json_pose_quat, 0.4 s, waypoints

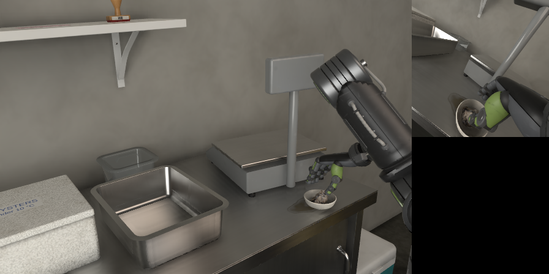R 210 -492 70, 31 9 -95, 72 -68 17, 45, tips 16 20 113, 25 81 114, 7 81 114, -11 81 111, -28 81 98. Camera 330 488 564, 19 -92 -34, -98 -19 -4
{"arm": {"position": [0.210, -0.492, 0.070], "rotation": [0.020, 0.901, 0.402, 0.161], "gripper": 0.045, "thumb": [0.016, 0.020, 0.113], "index": [0.025, 0.081, 0.114], "middle": [0.007, 0.081, 0.114], "ring": [-0.011, 0.081, 0.111], "little": [-0.028, 0.081, 0.098]}}

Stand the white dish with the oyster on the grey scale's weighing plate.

{"arm": {"position": [0.210, -0.491, 0.073], "rotation": [0.020, 0.896, 0.396, 0.202], "thumb": [0.016, 0.019, 0.113], "little": [-0.028, 0.082, 0.098]}}
